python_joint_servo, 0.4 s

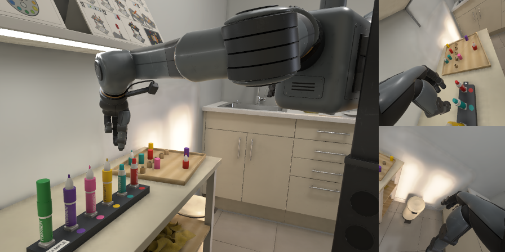R joints 48 146 -79 130 -48 22 159, 379 -424 282, 0 -1 -100, 100 -1 0, 96, tips 17 -13 122, 29 106 123, 6 107 125, -18 107 121. L joints -44 71 32 126 88 -53 -20, 397 441 173, -1 0 -100, -88 48 1, 32, tips 17 -22 123, 26 -71 125, 6 -71 124, -13 -40 66. Torso joints 686. Base. Camera -230 814 358, 69 -70 -18, -71 -71 4
right.servo_j([0.832, 2.556, -1.373, 2.266, -0.846, 0.377, 2.767])
right.gripper.move(0.096)
right.move_thumb(0.017, -0.013, 0.122)
right.move_index(0.029, 0.106, 0.123)
right.move_middle(0.006, 0.107, 0.125)
right.move_ring(-0.018, 0.107, 0.121)
left.servo_j([-0.763, 1.234, 0.564, 2.203, 1.535, -0.932, -0.348])
left.gripper.move(0.032)
left.move_thumb(0.017, -0.022, 0.123)
left.move_index(0.026, -0.071, 0.125)
left.move_middle(0.006, -0.071, 0.124)
left.move_ring(-0.013, -0.040, 0.066)
torso.move(0.686)
base.move(0.000, 0.000, 0.000)

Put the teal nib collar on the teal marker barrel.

right.servo_j([0.833, 2.555, -1.374, 2.265, -0.846, 0.378, 2.767])
left.servo_j([-0.389, 1.439, 0.098, 2.186, 1.431, -0.770, -0.167])
